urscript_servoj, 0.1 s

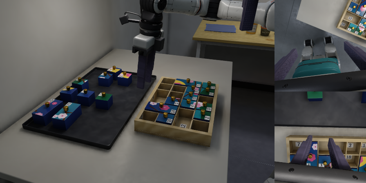R joints 81 69 -72 103 84 -98 70, 456 -389 119, 8 -6 -99, -60 -80 0, 44. L joints 137 4 -88 85 -43 98 -95, 301 -53 363, 0 0 -100, 0 -100 0, 128. Torso joints 364. Base. Camera 614 337 484, -16 -86 -48, -98 18 -1
servoj([1.4152, 1.2002, -1.2593, 1.8064, 1.4582, -1.7101, 1.2271]) # right
rq_move(168) # right
servoj([2.3912, 0.0627, -1.5397, 1.4758, -0.7583, 1.7054, -1.6545]) # left
rq_move(0) # left
set_torso([0.364])
set_base([0.000, 0.000, 0.0000])

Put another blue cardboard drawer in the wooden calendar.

servoj([1.4241, 1.1021, -1.2623, 1.6134, 1.3702, -1.6836, 1.1209]) # right
